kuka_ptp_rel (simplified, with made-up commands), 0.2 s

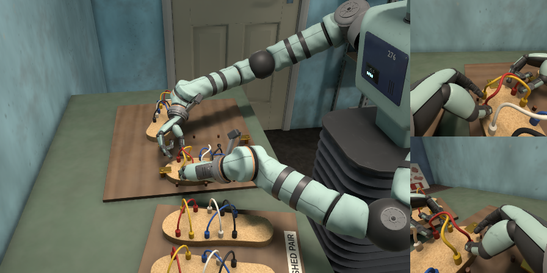R joints 62 26 -41 51 119 -51 8, 642 -19 55, -25 73 -63, 92 37 7, 11, tips 13 22 104, 13 56 105, 5 36 62. L joints 49 40 -45 93 47 -45 97, 607 68 56, 14 -72 -68, -98 -18 0, 11, tips 13 -23 105, 13 -56 106, 6 -37 61. Torso joints 221. Base. Camera 650 758 632, -10 -82 -56, -99 12 0

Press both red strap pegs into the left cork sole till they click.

R: PTP_REL {A1 1.18, A2 2.40, A3 -0.84, A4 2.31, A5 -0.87, A6 -0.97, A7 3.48}
R: GRIP(13.1)
L: PTP_REL {A1 -0.05, A2 0.27, A3 0.07, A4 0.31, A5 0.18, A6 -0.12, A7 0.06}
L: GRIP(13.1)
L: SET_thumb({thumb_x -0.5, thumb_y -2.1, thumb_z 0.1})
